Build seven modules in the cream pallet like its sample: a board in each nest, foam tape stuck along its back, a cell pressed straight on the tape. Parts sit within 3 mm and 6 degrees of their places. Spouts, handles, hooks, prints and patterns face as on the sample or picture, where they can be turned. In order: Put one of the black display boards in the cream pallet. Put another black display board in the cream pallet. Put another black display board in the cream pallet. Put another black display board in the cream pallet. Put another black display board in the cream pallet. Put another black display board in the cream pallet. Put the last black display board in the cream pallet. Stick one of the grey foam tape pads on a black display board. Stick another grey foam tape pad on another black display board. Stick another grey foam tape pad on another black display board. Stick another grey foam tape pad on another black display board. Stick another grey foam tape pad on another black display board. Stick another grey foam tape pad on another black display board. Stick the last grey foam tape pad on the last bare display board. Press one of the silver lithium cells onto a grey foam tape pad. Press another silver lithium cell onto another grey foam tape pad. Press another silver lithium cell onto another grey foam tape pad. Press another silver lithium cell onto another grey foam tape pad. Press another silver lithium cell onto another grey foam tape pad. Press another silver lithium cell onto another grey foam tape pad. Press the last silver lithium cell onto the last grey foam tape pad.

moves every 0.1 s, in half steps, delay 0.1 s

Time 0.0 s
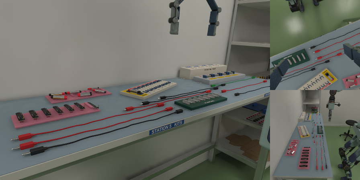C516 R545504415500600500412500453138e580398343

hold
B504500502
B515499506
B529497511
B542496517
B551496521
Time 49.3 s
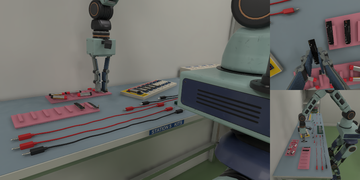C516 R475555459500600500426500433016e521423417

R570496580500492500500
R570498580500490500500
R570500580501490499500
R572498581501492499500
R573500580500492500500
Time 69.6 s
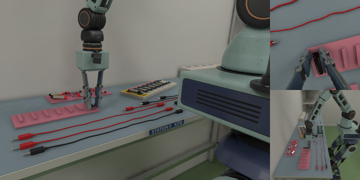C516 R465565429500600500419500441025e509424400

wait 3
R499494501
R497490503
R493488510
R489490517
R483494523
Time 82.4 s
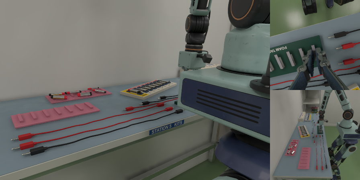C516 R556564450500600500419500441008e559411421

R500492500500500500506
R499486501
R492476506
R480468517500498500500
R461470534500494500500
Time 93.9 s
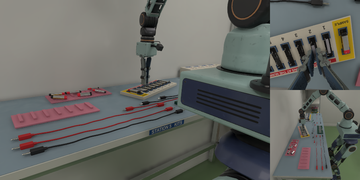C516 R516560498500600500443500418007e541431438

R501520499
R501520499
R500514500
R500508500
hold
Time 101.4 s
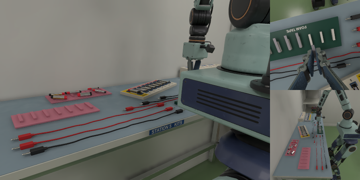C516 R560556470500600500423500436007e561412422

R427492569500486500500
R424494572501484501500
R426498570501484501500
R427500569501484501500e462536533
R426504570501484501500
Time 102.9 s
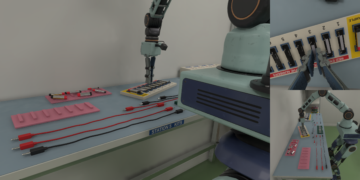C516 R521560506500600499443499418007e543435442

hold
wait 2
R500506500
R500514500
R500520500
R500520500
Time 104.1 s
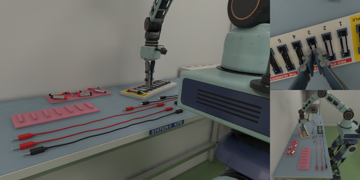C516 R521564506500600500442500418008e542437443

hold
hold
hold
R500498500
R501494501
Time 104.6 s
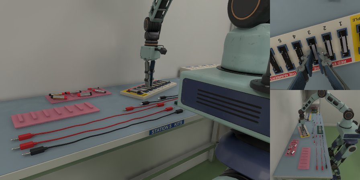C516 R521564506500600500443500418014e542437443

R501492501
hold
hold
R499500499500500500486
hold
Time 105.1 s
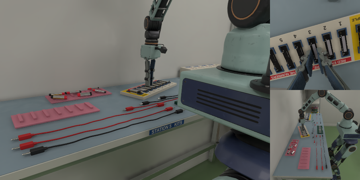C516 R521563507500600500443500418014e543436442

R500500500
hold
hold
R500504500
R500510500
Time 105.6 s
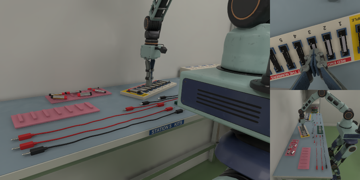C516 R521563506500600500443500418000e542436443

R500510500
R500506500
R500504500
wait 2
R500498500
R501488499
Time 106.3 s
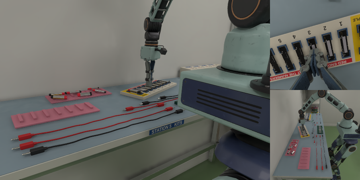C516 R521564506500600500443500418000e542437443

R507474496
R517464488500500500520
R536464471499504501500
R555470458499508501500
R572476447500512500500
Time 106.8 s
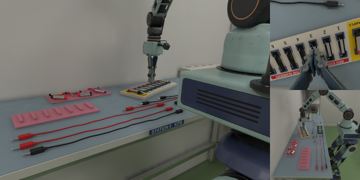C516 R529556501499600500440500420015e547428437

R580482441499514499500
R583488438499516499500
R584492440499516499500
R584494437500516500500
R584498437500516500500
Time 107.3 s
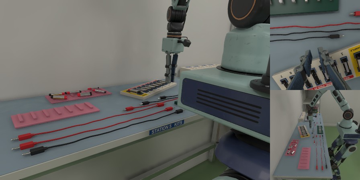C516 R549553486500600501430500428020e558415427

R584502440499516499500
R583504441497514500500
R573506445497512500500
R563508453499510499500
R549510464499508499500
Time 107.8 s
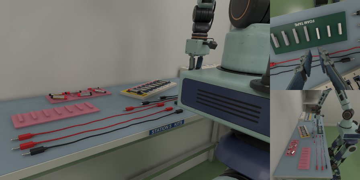C516 R570554469499600500421500438020e567410421

R538514473499506499500
R521516484
R506514494
R501508499
hold
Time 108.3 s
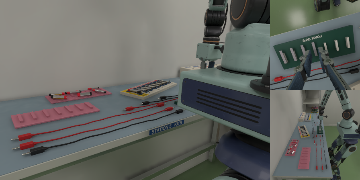C516 R577557464500600500419500441020e570411422

hold
hold
R499506501
R500512500
R500520500
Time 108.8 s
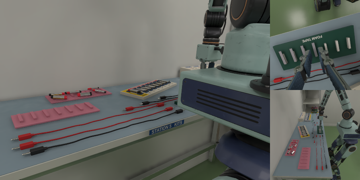C516 R577559464500600500419500441020e570412423

R500524500
R501522501
R501516501
R500510500
R500506500
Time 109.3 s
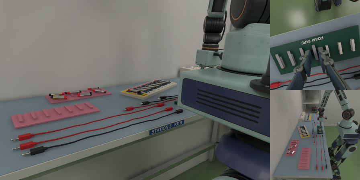C516 R577564465500600500419500441020e571415427

hold
hold
R500500500500500500487
hold
hold
hold
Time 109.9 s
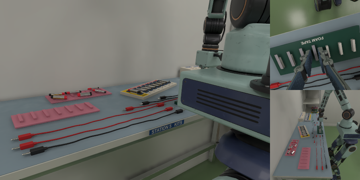C516 R577564464500600500419500441007e571415427

R500500500
hold
hold
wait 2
R500494500
R499484501
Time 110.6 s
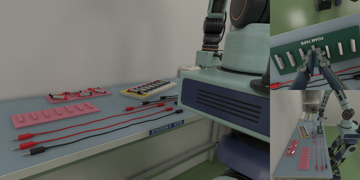C516 R577563464500600500419500441007e571414426

R492474509
R482468519
R466472534500496500500
R450480549500490500500
R436486563500488500500
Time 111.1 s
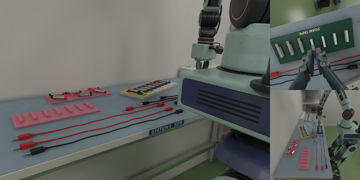C516 R570556472500600500421500438007e566413424

R429490570500486500500
R424494572500486500500
R422496574501484501500
R424498574501484501500
R427500574500484500500
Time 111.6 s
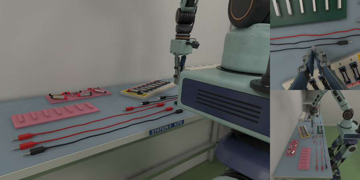C516 R550555492500600500431500428007e557420432

R426502573501484501500
R429506570501486501500
R434506564501488501500
R444510554501490501500
R457512544503492500500
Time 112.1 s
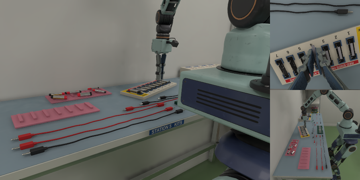C516 R532556510500600499440499420007e549433442

R468514533503494500500
R482514519
R493514507
hold
hold
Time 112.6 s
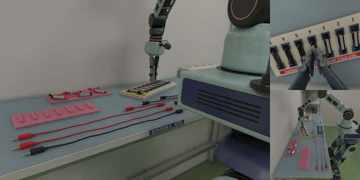C516 R527560515500600500443500418007e546439445

hold
hold
R501508499
R501516499
R501520499
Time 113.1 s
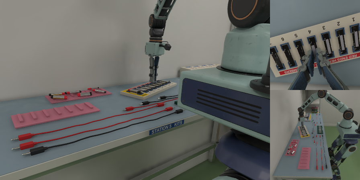C516 R527562514500600500442500418007e546439446

R501518501
R500514500
R500508500
R500504500
R500502500500500500506
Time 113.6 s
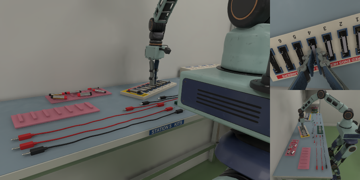C516 R527564514500600500443500418007e546441447

hold
hold
hold
hold
R500498500
R500494500
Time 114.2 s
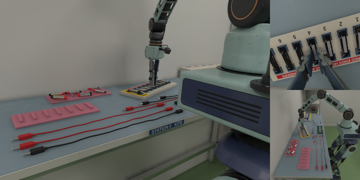C516 R527564514500600500442500418013e546441447

R500494500
R500496500
R500498500500498500486
hold
R500500500500500500500
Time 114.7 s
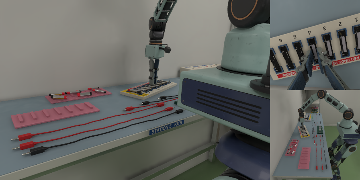C516 R527563514500600500443500418009e546440446

hold
hold
R500504500
R500508500
R500510500
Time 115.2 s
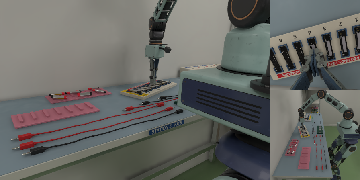C516 R527564514500600500443500418000e546441447

R500508500
hold
hold
R500498500
R501488499
R508472494
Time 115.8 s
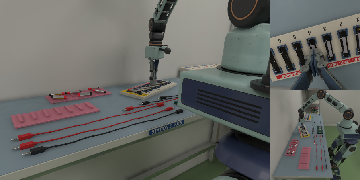C516 R527564514500600500443500418000e546441446

R518462487500502500520
R538464473500506500500
R557472456500508500500
R573478443499512501500
R580482438499514501500
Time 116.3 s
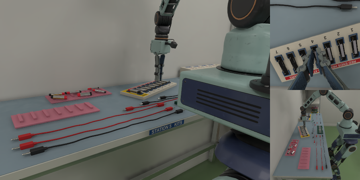C516 R537555507500600501439501421020e553428439

R583488435499514499500
R584492434499516499500
R584494434499516499500
R587498434499516499500
R586500435499516499500
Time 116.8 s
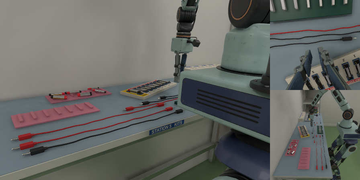C516 R562553487500600501427500432020e563416429

R581504437497514500500
R573506443497512500500
R566508450499510499500
R552510461500508500500
R538514470500506500500
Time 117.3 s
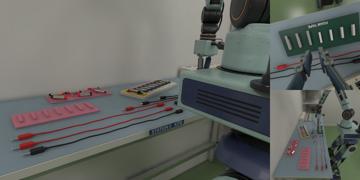C516 R581555472499600501420500440020e573412423

R521516481
R508514494
R501508499
hold
R499500501
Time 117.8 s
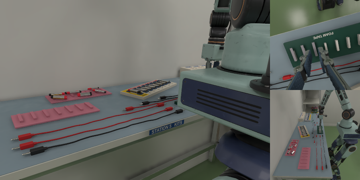C516 R584557469500600500419500441020e574413424

hold
R500502500
R500506500
R500512500
R500520500
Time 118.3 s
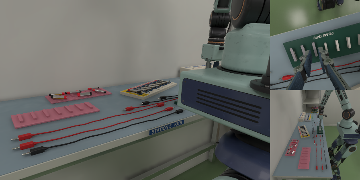C516 R584559470500600500419500441020e574413425

R501524499
R500520500
R500516500
R500512500
R500506500
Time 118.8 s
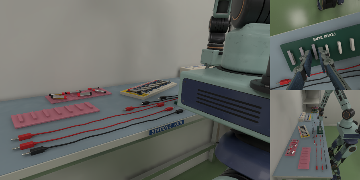C516 R584564470500600500419500441020e575416429

R500502500
R500500500500500500487
hold
R500500500
hold
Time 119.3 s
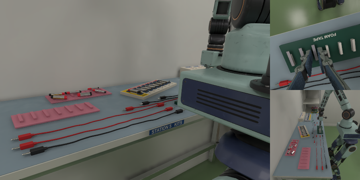C516 R584564470500600500419500441007e575417429

hold
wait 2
R500494500
R499484501
R490474507
R479468519500498500500
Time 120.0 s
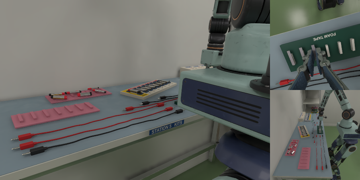C516 R584562470500600500419500441007e574415427

R462472539500494500500e467498499
R448480556500492500500e462508510
R433486569499488499500e462518522
R427490574500486500500e465524527
R426494576500486500500e466528531
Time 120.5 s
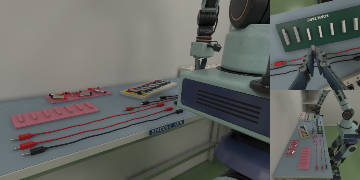C516 R570555484500600500424500435007e565417430

R426496576500486500500e468532533
R424498577501484501500
R424500577501484501500
R424502577501484501500
R427506574501486501500
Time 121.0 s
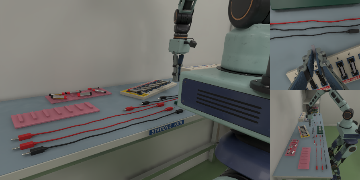C516 R548555507500600499435499424007e556429440

R434508567501488501500
R441508560503490500500
R454512547503492500500
R466514534501494501500
R482514521
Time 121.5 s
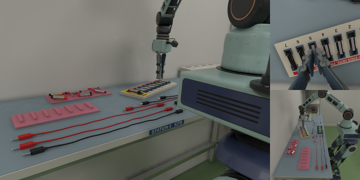C516 R534557521500600499442500419007e550443448

R494514509
hold
R500502500
hold
hold
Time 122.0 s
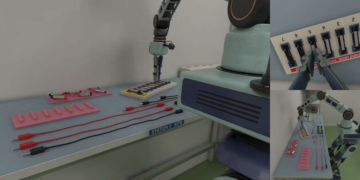C516 R533559523500600500443500418007e549444449

R500508500
R500514500
R500520500
R500518500
R500514500
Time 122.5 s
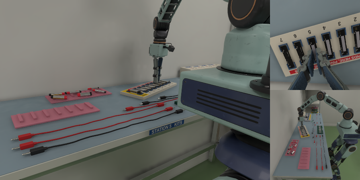C516 R533563523500600500443500418007e549446450

R500510500
hold
R500500500500500500506
hold
hold
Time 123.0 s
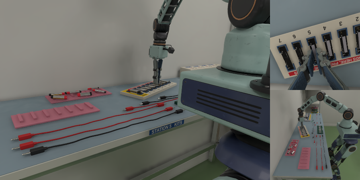C516 R533564523500600500443500418014e549447450

hold
hold
R500498500
R500494500
R500494500
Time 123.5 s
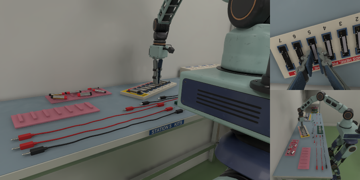C516 R533563523500600500443500418014e549447450

R500496500
R500498500
R500498500500500500486
hold
hold
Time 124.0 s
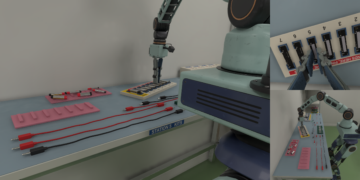C516 R533563523500600500443500418000e549446450

hold
R500504500
R500508500
R500510500
R500508500
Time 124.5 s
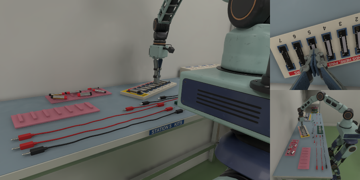C516 R533564523500600500443500418000e549447450

R500506500
hold
hold
R500498500
R501488499
R510472493
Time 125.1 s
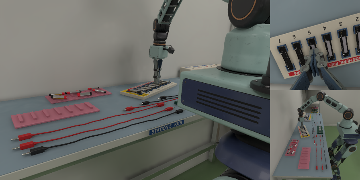C516 R533563523500600500443500418000e549446450

R521460484500502500520
R541462467500506500500
R560472450500508500500
R576478440500512500500
R581482434499514499500
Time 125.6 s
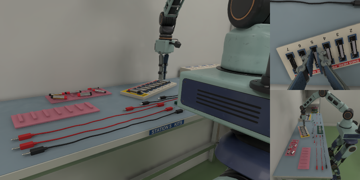C516 R546555512500600501438500422020e556432442

R585488430499514499500
R584492431500516500500
R587496431497516500500
R587498431497516500500
R584500431499516499500
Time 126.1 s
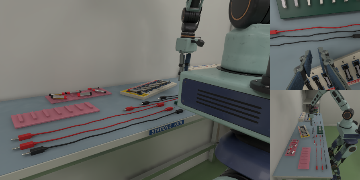C516 R569553493500600500427500432020e566419432

R583502433499514499500
R577506438499512499500
R566508447500510500500
R553512457499508499500
R539514468499506499500
